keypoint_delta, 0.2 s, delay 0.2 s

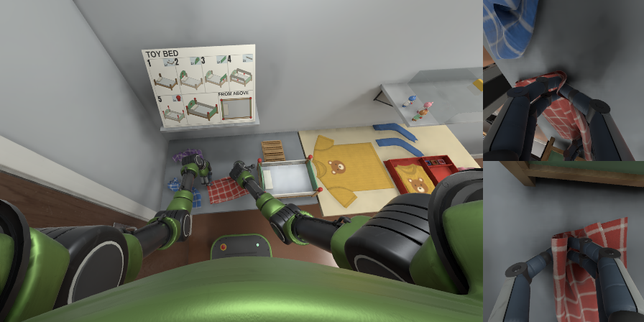R 15 985 417, 20 98 2, 24 -3 -97, 8, tips 0 -13 144, 12 13 146, -12 12 146. L -190 977 377, 16 92 -37, 21 33 92, 0, tips 0 2 145, 12 -11 145, -12 -8 148. Base. Camera 1004, 0 88 47, 100 0 0

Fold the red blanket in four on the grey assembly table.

R499495502495502523507500477t500486502i500514501m500514501 L498498500505507525498497492t500522500i500486502m500484499 B500500500
